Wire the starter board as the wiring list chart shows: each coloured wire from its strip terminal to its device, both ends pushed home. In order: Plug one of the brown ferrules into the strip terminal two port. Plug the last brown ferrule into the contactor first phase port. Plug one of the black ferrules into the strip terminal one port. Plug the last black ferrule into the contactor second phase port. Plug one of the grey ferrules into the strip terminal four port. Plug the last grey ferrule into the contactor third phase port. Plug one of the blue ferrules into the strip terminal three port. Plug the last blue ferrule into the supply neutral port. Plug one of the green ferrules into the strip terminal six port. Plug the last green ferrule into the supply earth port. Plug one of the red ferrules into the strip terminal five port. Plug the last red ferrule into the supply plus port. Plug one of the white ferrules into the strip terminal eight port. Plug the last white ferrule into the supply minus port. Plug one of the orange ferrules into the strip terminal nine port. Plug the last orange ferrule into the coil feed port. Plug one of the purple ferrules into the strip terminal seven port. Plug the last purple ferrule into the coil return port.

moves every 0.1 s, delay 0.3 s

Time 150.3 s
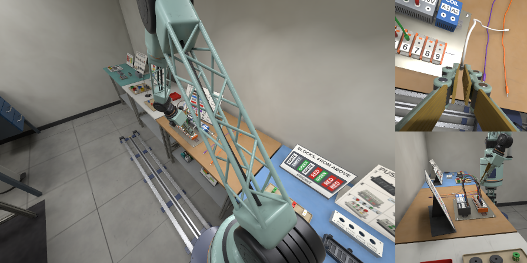C543 R490674439544587521568482429008e482497372 E480544

R499522518506500503500
R501516508
R502509502
hold
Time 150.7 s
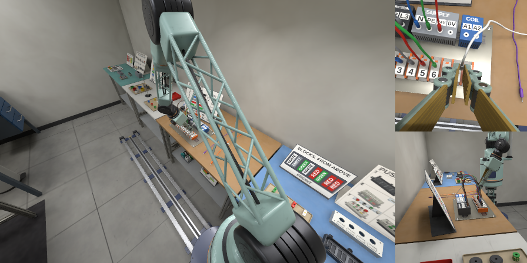C543 R487683453539587531565498424008e481505378 E480544

hold
hold
hold
hold
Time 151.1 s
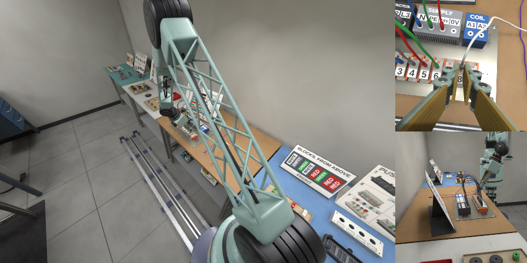C543 R487685454538587533565500424008e481507379 E480544

hold
hold
hold
hold
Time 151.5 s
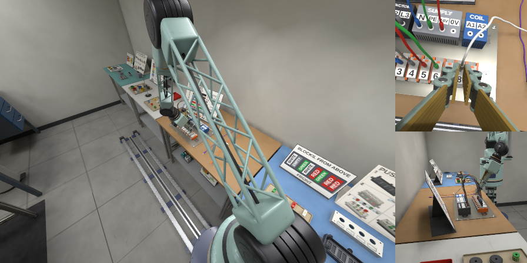C543 R488685454538587532565500424008e481507379 E480544

hold
R500501500501500500500
R500503500502500499500
R500505500
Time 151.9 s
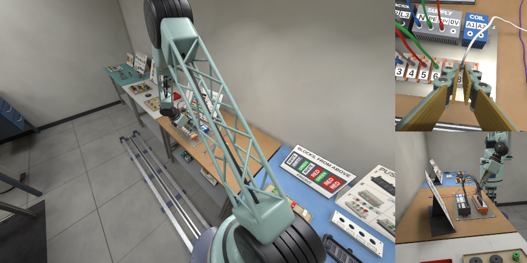C543 R488685454538587532565500424008e481507379 E480544

R500506500
R500506500
R500506500
R500506500
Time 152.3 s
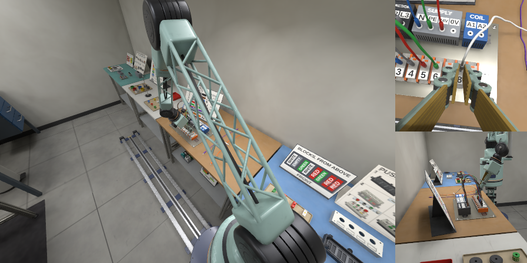C543 R488687454539586534565500424008e480508380 E480544

R500506500
R500507500
R500508500
R500508499
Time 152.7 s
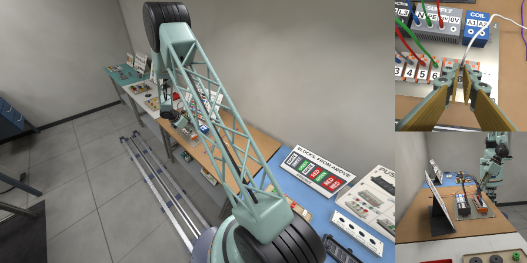C543 R487689454539585534565500424008e479510381 E480544

R500510499500500501500
R500511500
R501512500
R501511500
